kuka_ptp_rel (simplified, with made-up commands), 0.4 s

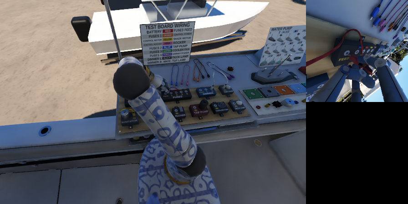R joints -50 40 -43 100 -17 65 118, 488 -20 84, -9 -69 -72, -9 -71 70, 19, tips 0 28 100, 12 3 144, -12 2 144. Torso joints 535. Base. Head -8 55. Camera 12 141 649, 57 -8 -82, -14 -99 0

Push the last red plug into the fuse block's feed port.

PTP_REL {A1 0.14, A2 0.92, A3 0.42, A4 -0.31, A5 0.44, A6 -0.34, A7 0.36}
GRIP(4.8)
